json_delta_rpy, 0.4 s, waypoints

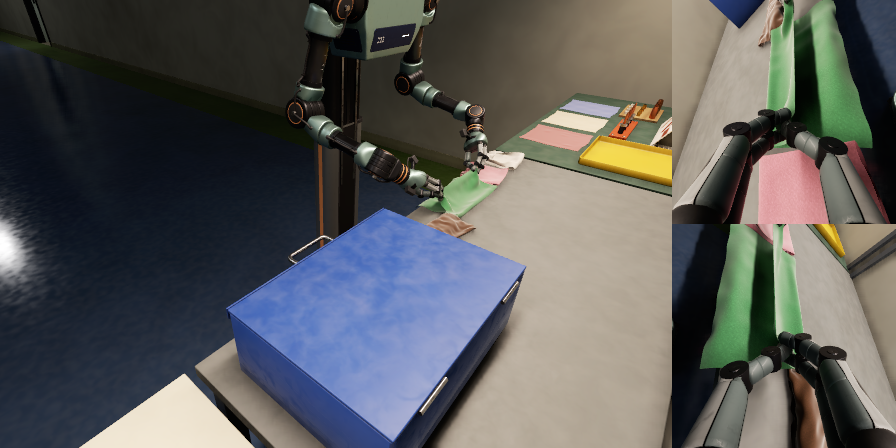R 420 -129 875, 46 71 -54, 77 0 64, 0, tips 0 0 143, 12 2 146, -12 3 148. L 421 134 875, 45 -71 -54, -77 1 -64, 0, tips 0 0 144, 12 0 146, -12 0 145. Base. Camera 911 -1158 1458, -56 63 -54, 74 67 0

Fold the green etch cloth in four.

{"right": {"position": {"x": -17.8, "y": 0.4, "z": -10.1}, "rotation": {"roll": -0.5, "pitch": -1.5, "yaw": -0.1}, "thumb": {"thumb_x": 0.0, "thumb_y": 25.4, "thumb_z": -18.4}, "index": {"index_x": 0.0, "index_y": -22.5, "index_z": -13.9}, "middle": {"middle_x": 0.0, "middle_y": -26.7, "middle_z": -16.7}}, "left": {"position": {"x": -17.7, "y": 2.7, "z": -9.2}, "rotation": {"roll": 0.1, "pitch": -1.5, "yaw": 0.1}, "thumb": {"thumb_x": 0.0, "thumb_y": -26.5, "thumb_z": -19.0}, "index": {"index_x": 0.0, "index_y": 22.9, "index_z": -14.0}, "middle": {"middle_x": 0.0, "middle_y": 22.0, "middle_z": -12.9}}, "base": {"forward": -0.1, "left": 0.0, "turn_left": 0.0}}
